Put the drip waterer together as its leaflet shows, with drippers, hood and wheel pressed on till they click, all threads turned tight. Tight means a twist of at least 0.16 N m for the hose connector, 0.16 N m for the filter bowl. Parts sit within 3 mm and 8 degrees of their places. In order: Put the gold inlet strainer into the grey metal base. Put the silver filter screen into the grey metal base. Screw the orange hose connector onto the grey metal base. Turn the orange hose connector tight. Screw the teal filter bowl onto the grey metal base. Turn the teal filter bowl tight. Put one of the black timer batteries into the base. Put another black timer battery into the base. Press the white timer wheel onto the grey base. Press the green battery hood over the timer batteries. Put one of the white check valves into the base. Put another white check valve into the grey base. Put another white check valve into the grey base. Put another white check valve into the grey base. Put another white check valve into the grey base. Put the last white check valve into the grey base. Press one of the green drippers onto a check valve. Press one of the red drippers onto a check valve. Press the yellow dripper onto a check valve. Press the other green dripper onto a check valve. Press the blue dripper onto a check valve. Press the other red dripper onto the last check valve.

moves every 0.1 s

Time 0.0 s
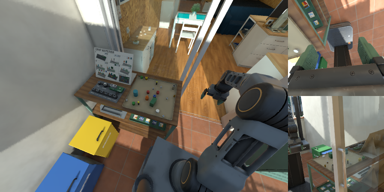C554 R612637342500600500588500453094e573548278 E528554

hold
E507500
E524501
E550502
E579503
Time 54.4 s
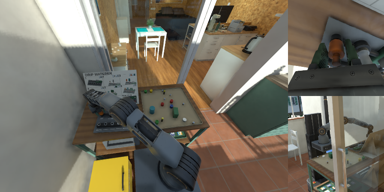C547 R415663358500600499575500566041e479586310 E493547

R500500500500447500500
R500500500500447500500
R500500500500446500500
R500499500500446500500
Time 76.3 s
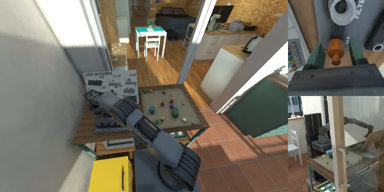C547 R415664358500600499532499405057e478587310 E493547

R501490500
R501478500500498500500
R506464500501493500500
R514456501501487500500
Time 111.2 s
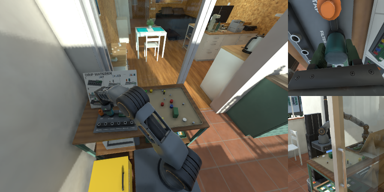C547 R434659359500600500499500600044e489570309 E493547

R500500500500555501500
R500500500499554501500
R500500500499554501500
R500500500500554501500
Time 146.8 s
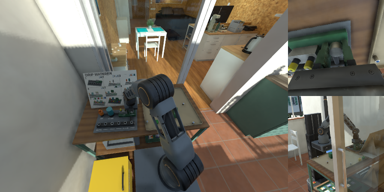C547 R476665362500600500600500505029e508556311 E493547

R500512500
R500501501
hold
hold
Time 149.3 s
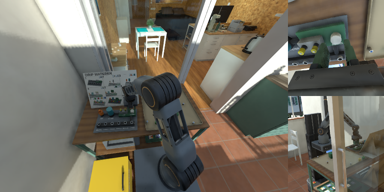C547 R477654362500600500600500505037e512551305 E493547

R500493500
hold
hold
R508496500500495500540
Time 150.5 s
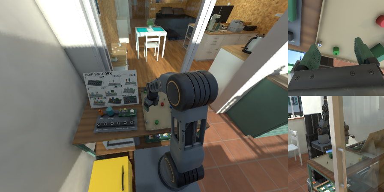C547 R517649361500600500576500565080e530543297 E493547

R564502499500471499500
R566502499500471499500
R564503499500471499500
R556504499500474499500
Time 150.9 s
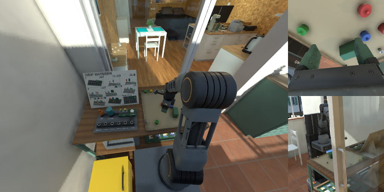C547 R541649360500600500546500589080e539543297 E493547

R548505500500478499500
R537506500500483499500
R527506500500488499500
R516506500500494499500
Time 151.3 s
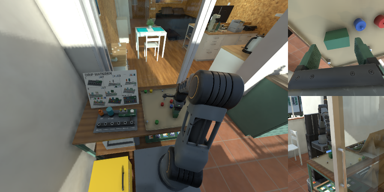C547 R561652360500600500515500599080e545544299 E493547

R508506500
R503504500
hold
hold
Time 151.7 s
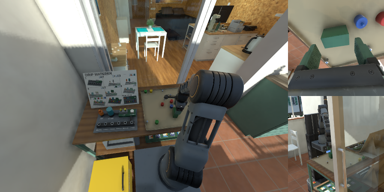C547 R563654359500600500514500599080e546545300 E493547

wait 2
R500504500
R500510500
R500516500
R500519499
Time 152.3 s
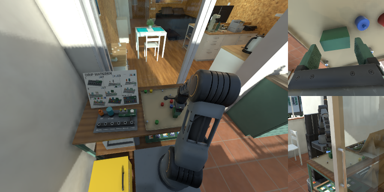C547 R563656359500600500514500599080e547546303 E493547

R500518500500499500500
R500516500
R500511500
R500506500
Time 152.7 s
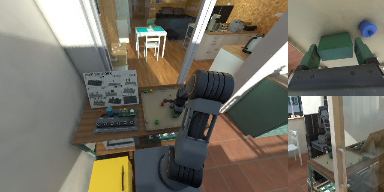C547 R563664359500600500513500599080e548549307 E493547

R500503500
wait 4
R500500500500500500460
R500500500500500500460
R500500500500500500460
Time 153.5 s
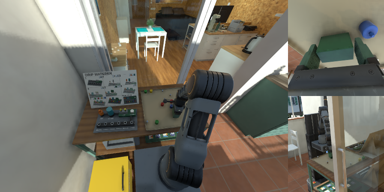C547 R563665359500600500513500599080e548549307 E493547

hold
R500500500500500500460
R500500500500500500460
R500500500500500500490
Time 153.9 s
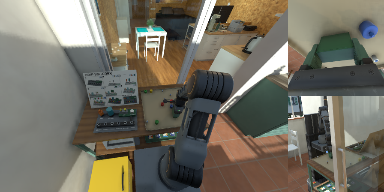C547 R563665359500600500513500599068e548549307 E493547

R500500500500500500490
R498495500500501500490
R493486500500502500500
R481481500500506500500
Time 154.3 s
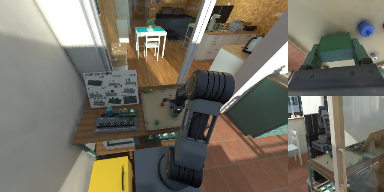C547 R561661359500600500516500599068e547548306 E493547

R464480500500513500500
R448481500500520501500
R438482500500524501500
R433483500500526501500
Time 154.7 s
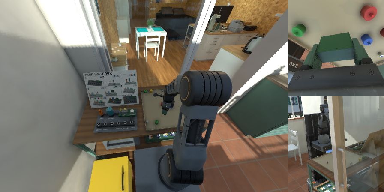C547 R538653360501600500545500589068e538544299 E493547

R431485501500527501500
R431486501500526501500
R430486501500526501500
R431486500500526501500
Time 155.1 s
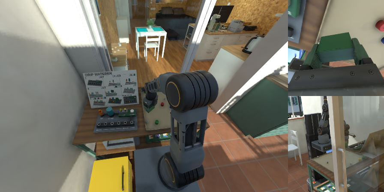C547 R508647360501600500576499565068e528543297 E493547

R431486500500527501500
R431486501500527501500
R430487501500526501500
R435491501500524501500
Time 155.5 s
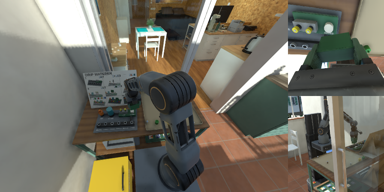C547 R482642361501600500594499535068e518546298 E493547

R442495500500522501500
R454501500500518501500
R467506501500513501500
R480508501500508501500
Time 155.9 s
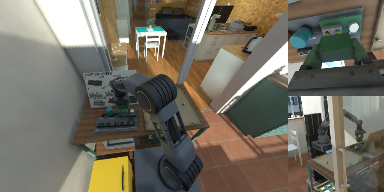C547 R462641361501600500600499508068e508552302 E493547

R490508501
R496506500
R499503500
hold
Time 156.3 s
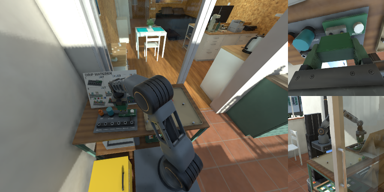C547 R459644361500600500600500505068e506553303 E493547

hold
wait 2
R501502500
R501505500
R501511500
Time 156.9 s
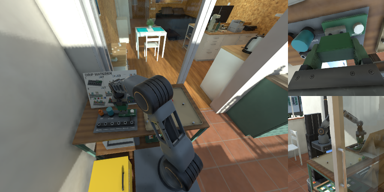C547 R459646361500600500600500505068e506553303 E493547

R500515500
R500509500
R500500500
R500499500
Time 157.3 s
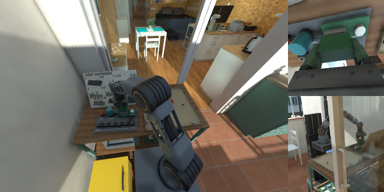C547 R459649361500600500600500505068e505554305 E493547

R500502500
hold
hold
R500500500
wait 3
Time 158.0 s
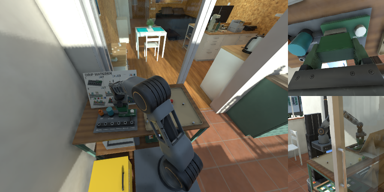C547 R459649361500600500600500505068e505555305 E493547

R502501498499499500500
R503502496
R502501498502500501500
R500501500505500503500
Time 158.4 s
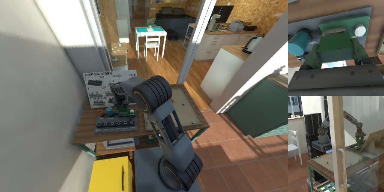C547 R460650360500600501600500506068e505554304 E493547

R500503499506500504500
R501505498506500503500
R501504499
R500503500
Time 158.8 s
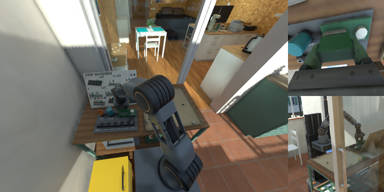C547 R460651360496600508600504506068e506552302 E493547

R499503501
R499502502
R499501502499500500500
R498500502498500499500
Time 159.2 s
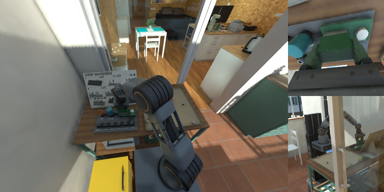C547 R460652360496600507600504506068e506553303 E493547

R498500502496500498500
R499501502495500498500
R500501501496500498500
R500501501496500498500
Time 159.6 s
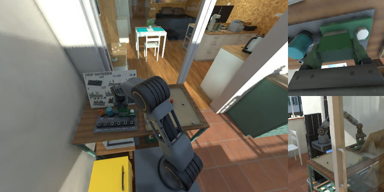C547 R459653361500600500600500506068e504555305 E493547

R500501500
hold
hold
hold
hold
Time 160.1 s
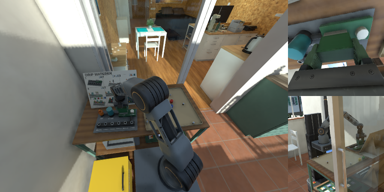C547 R459653361500600499600500506068e504556306 E493547

R500502500
R500505500
R500506500
R500506500
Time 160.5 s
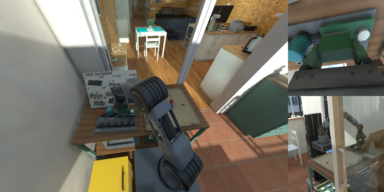C547 R459655361500600499600500506068e503557307 E493547

R500505500
R500505500
R500505500
R501506500
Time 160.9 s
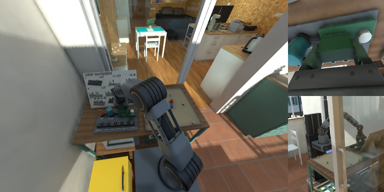C547 R459657361500600499600500506068e503558308 E493547

R500506500
R500505500
R500505500
R500508500
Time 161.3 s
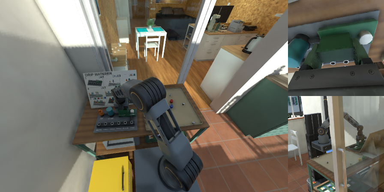C547 R459659361500600499600500506068e502558308 E493547

R500510500
R500512500
hold
R500501501
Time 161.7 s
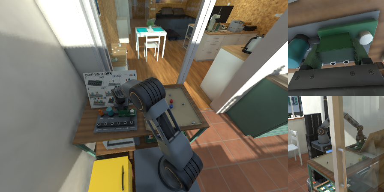C547 R459659361501600499600499506068e502559309 E493547

hold
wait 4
R500500500500500500500
hold
hold
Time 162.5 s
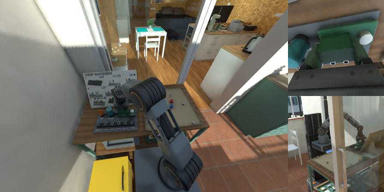C547 R459659361501600499600499506068e502558308 E493547

hold
R500500500500500500510
R500500500500500500507
hold
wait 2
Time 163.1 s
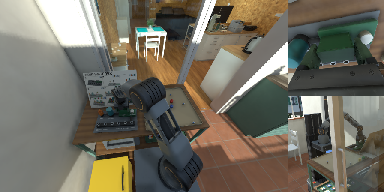C547 R459659361501600499600499506077e502558308 E493547

hold
R500497500
R500489500
R501478500
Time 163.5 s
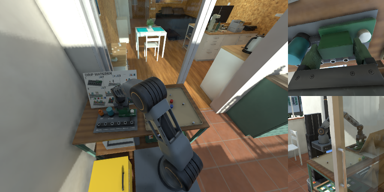C547 R459656361501600499600499506075e503558307 E493547

R505466499
R513462495
R530473488
R545490482
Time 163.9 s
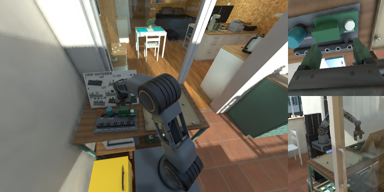C547 R468643357500600499600500506075e510550301 E493547

R552508480500501500500
R552520480
R551525480
R550524480500501500500
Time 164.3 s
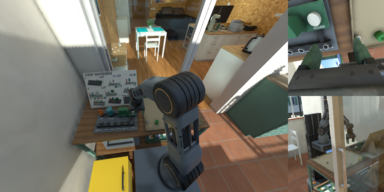C547 R491651348500600499600500505075e520544294 E493547

R544522482
R535520486
R524517490
R517515493
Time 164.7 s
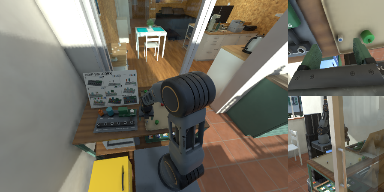C547 R504659342499600499600501504075e525543293 E493547

R509511497
R504507499
R501503500
hold
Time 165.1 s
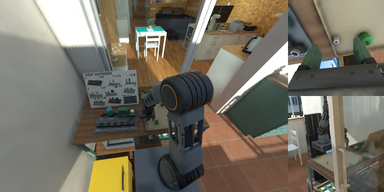C547 R506662342500600499600500504075e525543295 E493547

hold
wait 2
R500505500500501500460
R500510500501501500460
R501513500500500500460
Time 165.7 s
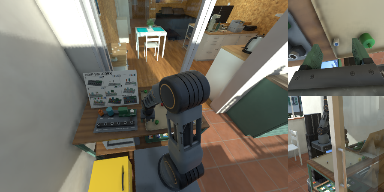C547 R506665342500600500600500503065e524544297 E493547

R501514500500500500460
R500512500500500500465
R500507500
R500503500
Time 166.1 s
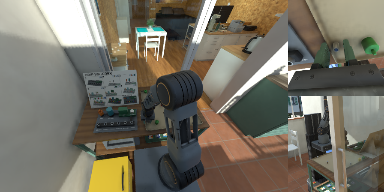C547 R506669342500600500600500503034e523546301 E493547

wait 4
R500500500500500500475
hold
hold
hold
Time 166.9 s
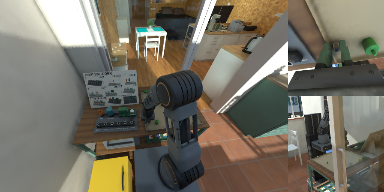C547 R506669342500600500600500503021e523546301 E493547

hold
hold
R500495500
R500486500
